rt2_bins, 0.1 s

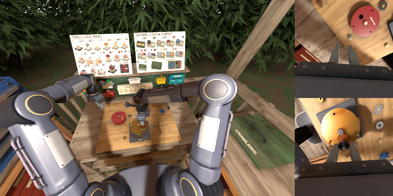R 415 -29 154, 0 0 -100, 97 -25 0, 29. L 565 262 184, 0 0 -100, -64 -77 0, 21. Base. Camera 55 -10 724, 71 -10 -70, -14 -99 0

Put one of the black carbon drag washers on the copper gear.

0 128 128 126 128 128 128 255 128 128 128 128 128 128 205 128 128 128
